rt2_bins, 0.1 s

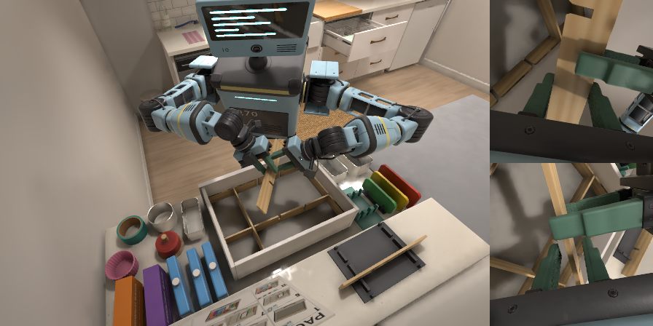R 457 116 219, 0 58 -82, 0 82 58, 29. L 419 124 216, 0 -79 -62, 0 -62 79, 44. Base. Camera 957 198 802, -65 -21 -73, -26 97 -6

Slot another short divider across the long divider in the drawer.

0 128 129 128 128 128 128 255 128 128 128 128 128 128 176 128 128 128
